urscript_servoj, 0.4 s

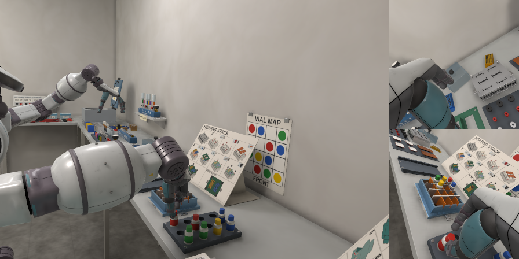R joints 7 87 36 93 118 -64 -43, 655 -604 76, 8 11 -99, 77 63 13, 12, tips 22 35 154, 23 81 155, 9 54 93. L joints 125 62 -53 110 75 -97 41, 716 339 287, 0 0 -100, -100 0 0, 119, tips 22 14 152, 30 -130 154, 6 -130 154. Torso joints 283. Base. Camera 268 -1270 458, 55 82 -16, 84 -55 5
servoj([0.1293, 1.5260, 0.6262, 1.6207, 2.0617, -1.1179, -0.7440]) # right
rq_move(229) # right
set_thumb([0.022, 0.035, 0.154]) # right
set_index([0.023, 0.081, 0.155]) # right
set_middle([0.009, 0.054, 0.093]) # right
servoj([2.1868, 1.0882, -0.9330, 1.9164, 1.3112, -1.7012, 0.7159]) # left
rq_move(0) # left
set_thumb([0.022, 0.014, 0.152]) # left
set_index([0.030, -0.130, 0.154]) # left
set_middle([0.006, -0.130, 0.154]) # left
set_torso([0.283])
set_base([0.000, 0.000, 0.0000])

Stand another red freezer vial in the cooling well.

servoj([0.1251, 1.5234, 0.6174, 1.6216, 2.0624, -1.1065, -0.7521]) # right
rq_move(231) # right
set_thumb([0.022, 0.037, 0.154]) # right
set_middle([0.009, 0.054, 0.092]) # right
set_base([0.000, 0.000, -0.0001])
